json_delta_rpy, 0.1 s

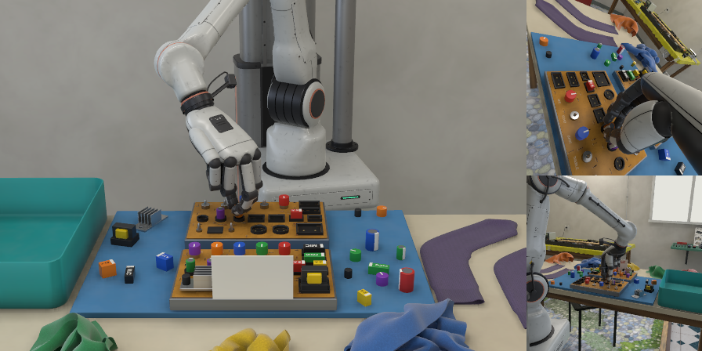R 474 -215 72, -2 3 -100, 87 50 -1, 5, tips 21 53 176, 34 79 178, 9 79 178, -15 61 80, -31 60 73. Base. Camera 1850 -422 684, -91 17 -37, 19 98 -1

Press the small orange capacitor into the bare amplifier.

{"arm": {"position": {"x": 0.6, "y": 0.0, "z": -0.9}, "grip": 0.00}}
